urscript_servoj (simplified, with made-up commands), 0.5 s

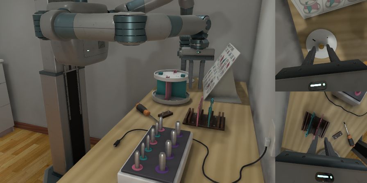R joints 91 11 -90 82 -90 90 -41, 642 21 151, 0 0 -100, -93 -37 0, 28. L joints 119 17 134 111 71 34 82, 415 586 50, 0 0 -100, 14 -99 0, 48. Torso joints 672. Base. Camera 877 -943 456, -45 83 -32, 88 47 -1
right: servoj([1.5799, 0.1923, -1.5720, 1.4326, -1.5632, 1.5669, -0.7103])
right: rq_move(198)
left: servoj([2.0842, 0.2976, 2.3430, 1.9364, 1.2475, 0.5889, 1.4291])
left: rq_move(159)
set_torso([0.672])
set_base([0.000, 0.000, 0.0000])

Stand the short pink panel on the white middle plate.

right: servoj([1.5370, 0.1980, -1.5935, 1.3197, -1.5985, 1.5273, -0.5721])
set_base([0.000, 0.000, -0.0002])
